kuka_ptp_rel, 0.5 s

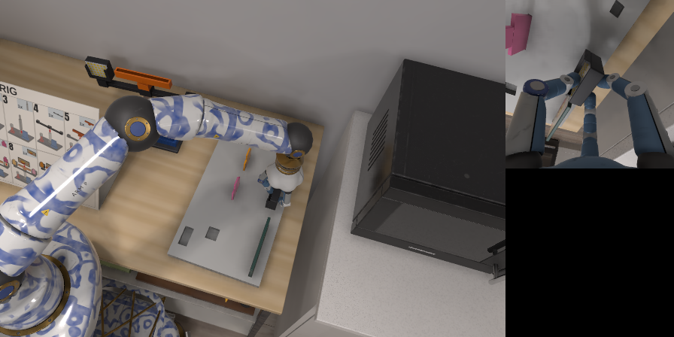R joints 25 66 -45 64 46 65 24, 473 -436 96, 1 -1 -100, -6 -100 1, 23, tips 0 -23 147, 15 10 147, -16 10 146. Torso joints 585. Base. Camera -3 -415 1018, 49 6 -87, 26 -96 8

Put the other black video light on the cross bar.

PTP_REL {A1 -0.11, A2 -0.75, A3 -0.17, A4 0.24, A5 -0.38, A6 0.48, A7 0.04}
GRIP(8.4)
SET_index({index_x 1.0, index_y -0.6, index_z 0.0})
